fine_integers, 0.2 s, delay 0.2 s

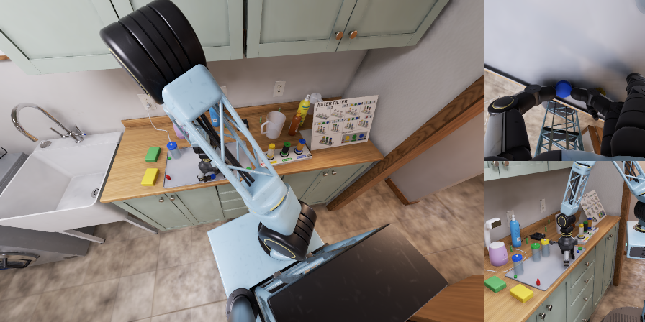R 510 130 916, 0 0 -100, 21 -98 0, 24, tips 0 -26 158, 30 115 165, 0 21 160, -30 115 164. Camera 7 173 1732, 53 -24 -81, -41 -91 0
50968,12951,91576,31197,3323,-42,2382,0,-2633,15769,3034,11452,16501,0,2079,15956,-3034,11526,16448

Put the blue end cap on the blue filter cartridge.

50977,12758,93113,31195,3324,-41,862,0,-1938,15480,3034,10210,17333,0,1177,15543,-3034,10242,17305
